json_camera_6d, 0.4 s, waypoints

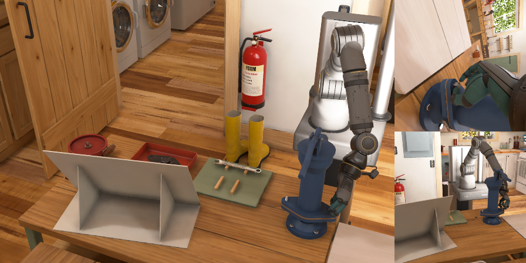R 385 231 1419, -40 73 55, -27 48 -84, 10, tips 15 23 91, 14 55 92, 5 37 58. Base. Camera 1035, -2 -85 -53
{"arm": {"position": [0.385, 0.231, 1.419], "rotation": [0.876, 0.483, -0.002, -0.266, 0.479, -0.837], "gripper": 0.010, "thumb": [0.015, 0.023, 0.091], "index": [0.014, 0.055, 0.092], "middle": [0.005, 0.037, 0.058]}, "base": [0.000, 0.000, 0.000]}

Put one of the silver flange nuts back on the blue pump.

{"arm": {"position": [0.386, 0.232, 1.420], "rotation": [0.777, 0.324, 0.539, 0.319, 0.535, -0.782], "gripper": 0.007, "thumb": [0.015, 0.024, 0.091], "index": [0.015, 0.050, 0.092], "middle": [0.005, 0.037, 0.062]}, "base": [0.000, 0.000, 0.000]}
